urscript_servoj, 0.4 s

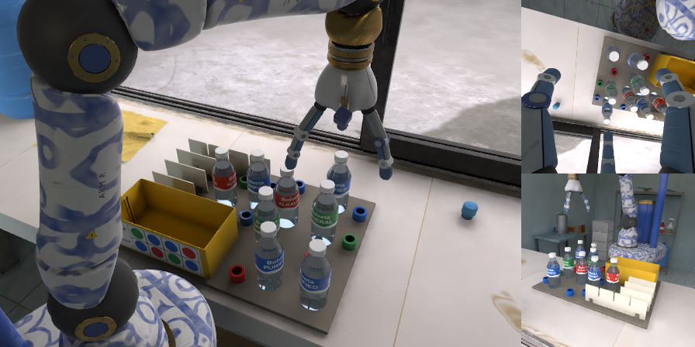R joints 28 8 13 90 -2 83 -105, 448 -117 363, 0 0 -100, 0 100 0, 142, tips 0 -81 147, 70 41 147, -70 41 147. Torso joints 589. Base. Camera -18 -388 748, 56 54 -63, 67 -74 -3
servoj([0.4974, 0.1322, 0.2308, 1.5649, -0.0303, 1.4481, -1.8354])
rq_move(0)
set_thumb([0.000, -0.081, 0.147])
set_index([0.070, 0.041, 0.147])
set_middle([-0.070, 0.041, 0.147])
set_torso([0.589])
set_base([0.000, 0.000, 0.0000])

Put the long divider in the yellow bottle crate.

servoj([0.3691, 0.1631, 0.2983, 1.5834, -0.0502, 1.4025, -1.6045])
rq_move(47)
set_thumb([0.000, -0.066, 0.147])
set_index([0.055, 0.032, 0.147])
set_middle([-0.055, 0.032, 0.147])
set_base([0.000, 0.000, 0.0001])
